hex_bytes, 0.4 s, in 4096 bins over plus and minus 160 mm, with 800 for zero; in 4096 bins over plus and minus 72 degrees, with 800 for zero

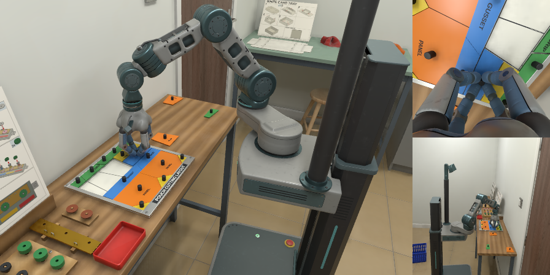R -212 604 884, 0 100 0, -73 0 68, 11, tips 0 -14 157, 15 0 157, 0 16 157, -15 0 157. Base. Camera 634, 2 53 85, 100 -3 0

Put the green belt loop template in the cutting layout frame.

7FE8017F2800800800E298007C58018238008028008178037D5800802800800800
